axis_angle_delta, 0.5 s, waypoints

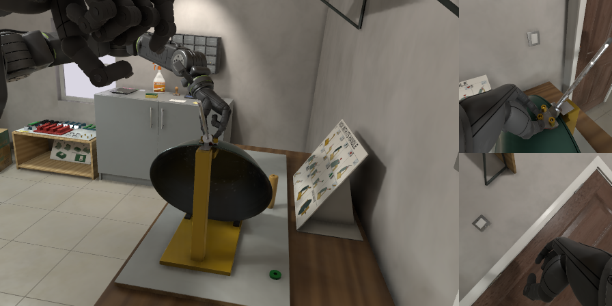R 602 -278 509, 64 0 -77, 77 0 64, 11, tips 14 23 91, 14 56 92, 5 36 62, -8 34 55, -17 33 50. L 566 218 313, -5 -52 -85, -100 8 1, 2, tips 12 -29 104, 13 -50 105, 6 -37 55, -8 -33 49, -18 -33 44. Base. Camera 701 -531 538, -11 94 -33, 99 15 8

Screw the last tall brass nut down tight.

right position: 0.1 0.0 0.0; rotation: 0.80 -0.53 -0.28 0.1; gripper: 1.1; thumb: 0.0 0.0 0.0; index: 0.1 -0.1 0.0; middle: 0.0 0.0 0.0; ring: 0.0 0.0 0.0; little: 0.0 0.0 -0.1
left position: -0.2 -0.2 0.2; rotation: -0.03 -0.01 1.00 27.1; gripper: 0.1; thumb: 0.0 0.0 0.0; index: 0.0 0.2 -0.1; middle: 0.0 0.0 0.0; ring: 0.0 0.0 0.0; little: 0.0 0.0 0.0
base: 0.0 0.0 0.0
